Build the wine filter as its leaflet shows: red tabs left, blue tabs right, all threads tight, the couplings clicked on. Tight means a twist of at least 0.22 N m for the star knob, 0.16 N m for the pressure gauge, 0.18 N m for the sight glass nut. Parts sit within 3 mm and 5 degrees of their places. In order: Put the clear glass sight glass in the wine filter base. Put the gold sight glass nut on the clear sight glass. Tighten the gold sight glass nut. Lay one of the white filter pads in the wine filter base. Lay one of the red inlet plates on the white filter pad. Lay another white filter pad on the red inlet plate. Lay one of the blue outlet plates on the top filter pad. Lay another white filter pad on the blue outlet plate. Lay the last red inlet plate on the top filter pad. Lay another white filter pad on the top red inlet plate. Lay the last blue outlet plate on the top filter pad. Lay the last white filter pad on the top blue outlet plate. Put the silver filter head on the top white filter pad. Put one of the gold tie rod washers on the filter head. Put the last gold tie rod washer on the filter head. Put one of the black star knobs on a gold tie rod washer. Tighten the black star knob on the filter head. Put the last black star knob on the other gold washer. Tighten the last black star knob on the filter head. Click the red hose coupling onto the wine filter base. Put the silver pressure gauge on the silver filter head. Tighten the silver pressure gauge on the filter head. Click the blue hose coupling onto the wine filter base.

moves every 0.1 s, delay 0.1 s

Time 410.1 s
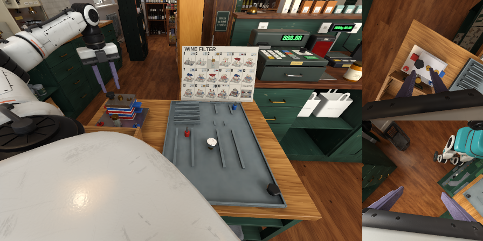C541 R621524188500600500442500581128e577492137 L428583396500600501581499559046e402533327 E554541

L553509467499483499500e500506501
L554511467499482499500e503504504
L555511467499482499500
L555511466499483499500
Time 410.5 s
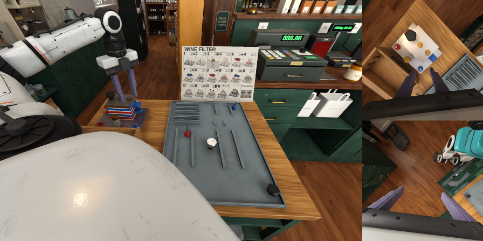C542 R621525188500600500442500581128e577492137 L450586382500600501564499577050e401535326 E554541

L555511466499483499500
L554511467499483499500
L554511467499483499500
L555511467499483499500
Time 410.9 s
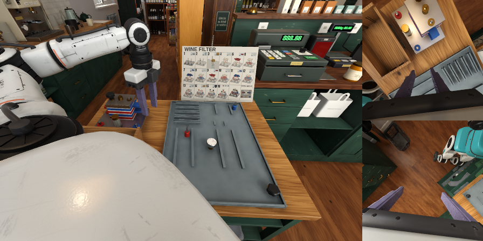C541 R621525188500600500442500581128e577492137 L473591368499600501542499591050e408535333 E554541

L554511467499483500500
L554510467499483499500
L553510466499483499500
L553510466500483499500e550508523
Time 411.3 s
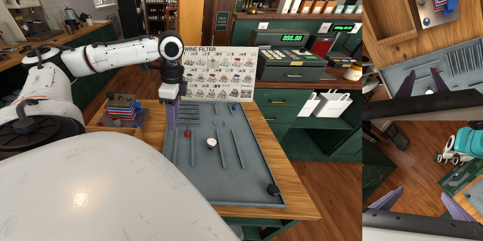C542 R621525188500600500442500581128e577492137 L497595353499600501518500598050e423538344 E554541

L554510467500482499500
L554510468500482499500
L553511467499483500500
L553510467499483499500
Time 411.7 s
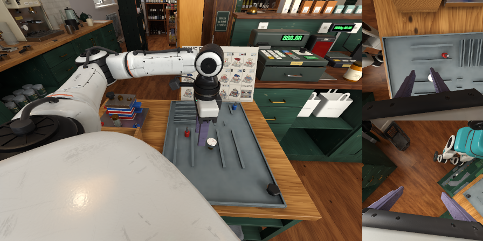C541 R621525188500600500442500581128e577492137 L520600339499600501491499600050e447542353 E554541

L553510467500483499500e560506499
L553510467500483499500
L554510468500483499500
L553510467500483499500
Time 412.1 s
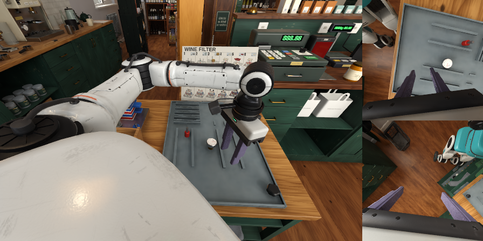C542 R621525188500600500442500581128e577492137 L543604324499600500467499594050e475546353 E554541

L551509469500483499500
L548509471500485499500
L540508476500488499500
L530506482500490498500e525501484
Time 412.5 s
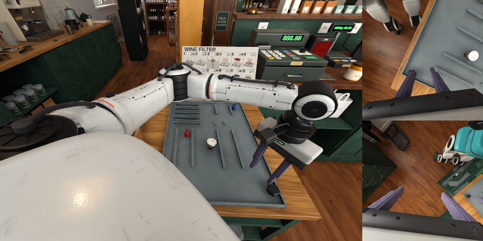C541 R621525188500600500442500581128e577492137 L565609310498600500445499583050e499549343 E554541

L518503490500494498500e514497491
L508501497e504500497
Le500501500
hold
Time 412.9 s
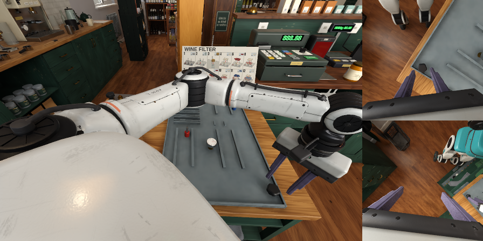C541 R621525188500600500442500581128e577492137 L574610305500600500437499578050e507549338 E554541

hold
hold
hold
L499510499500499500500
L498520498
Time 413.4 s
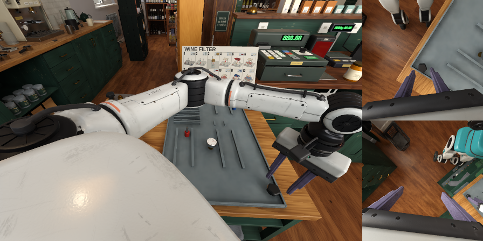C541 R621524188500600500442500581128e577492137 L574610305500600500437500578050e507549338 E554541

L498523498
L500519500
L500513500
L500509500500500500460
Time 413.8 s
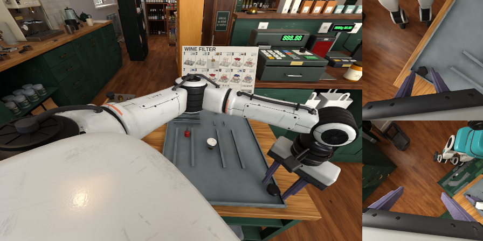C542 R621525188500600500442500581128e577492137 L573619304500600500436500577050e506553338 E554541

L500505500500500500460
L500501500500500500460
hold
L500500500500500500463
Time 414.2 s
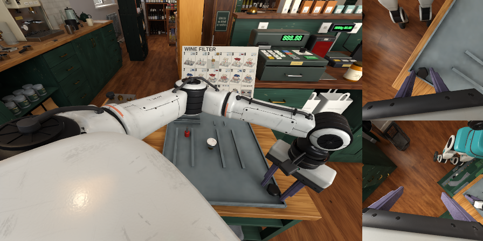C542 R621525188500600500442500581128e577492137 L573621304500600500436500577037e506555338 E554541

hold
hold
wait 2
L493485505500496500500
L485473511500490500500
